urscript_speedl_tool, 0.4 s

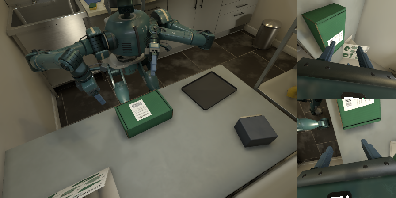R -242 541 494, 19 98 10, 45 1 -89, 80. L -3 541 638, -3 51 -86, 12 -85 -51, 60. Base. Camera 1542, -4 76 65, 100 5 0

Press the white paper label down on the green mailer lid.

speedl(in_tool([-0.030, -0.011, -0.024, 0.00, 0.00, 0.00]), a=5) # right
rq_move(71) # right
speedl(in_tool([0.000, 0.000, 0.000, 0.00, 0.00, 0.00]), a=5) # left
rq_move(117) # left
set_base([0.000, 0.000, 0.000])
